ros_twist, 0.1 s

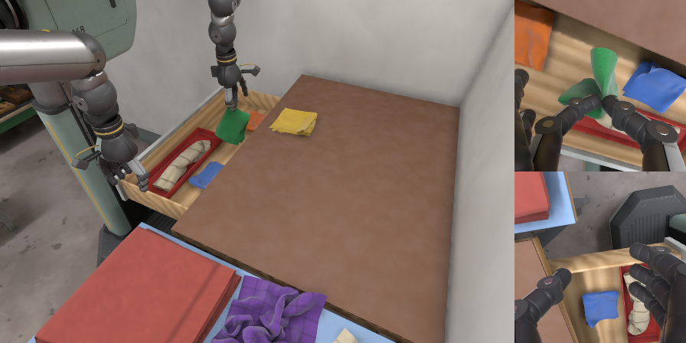R 324 -195 901, -1 0 -100, -100 7 1, 60, tips 0 -39 145, 23 38 147, 0 38 147, -23 38 146. L 364 224 888, 6 3 -100, 30 -96 -1, 0, tips 0 11 145, 23 -78 145, 0 -7 147, -23 -78 145. Base. Camera 844 -506 1429, -34 63 -70, 89 46 -2

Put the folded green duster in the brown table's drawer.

right_twist: {linear: {x: 0.000, y: 0.000, z: 0.000}, angular: {x: 0.00, y: 0.00, z: 0.00}}
right_gripper: {position: 0.060}
right_thumb: {thumb_x: 0.000, thumb_y: 0.000, thumb_z: 0.000}
right_index: {index_x: 0.000, index_y: 0.000, index_z: 0.000}
right_middle: {middle_x: 0.000, middle_y: 0.000, middle_z: 0.000}
right_ring: {ring_x: 0.000, ring_y: 0.000, ring_z: 0.000}
left_twist: {linear: {x: -0.004, y: 0.151, z: -0.063}, angular: {x: 0.08, y: 0.00, z: 0.13}}
left_gripper: {position: 0.000}
left_thumb: {thumb_x: 0.000, thumb_y: 0.000, thumb_z: 0.000}
left_index: {index_x: 0.000, index_y: 0.000, index_z: 0.000}
left_middle: {middle_x: 0.000, middle_y: 0.000, middle_z: 0.000}
left_ring: {ring_x: 0.000, ring_y: 0.000, ring_z: 0.000}
cmd_vel: {linear: {x: 0.000, y: 0.000}, angular: {z: 0.00}}
